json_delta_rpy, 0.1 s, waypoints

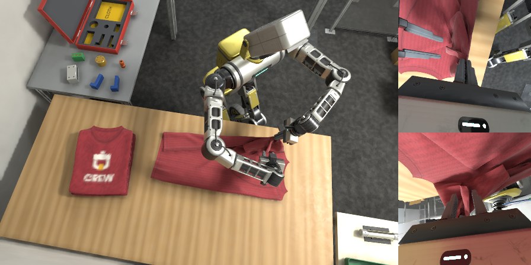R 416 -152 871, -50 50 -71, -70 -71 0, 33. L 378 -79 917, -26 -27 -93, -71 70 0, 3. Base. Camera 517 -652 2104, -29 22 -93, 58 82 1

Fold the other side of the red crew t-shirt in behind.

{"right": {"position": {"x": -2.8, "y": 2.1, "z": -3.7}, "rotation": {"roll": -0.4, "pitch": -0.7, "yaw": 0.2}}, "left": {"position": {"x": 0.0, "y": 0.2, "z": 0.1}, "grip": 0.05}, "base": {"forward": -0.4, "left": 0.0, "turn_left": 0.0}}
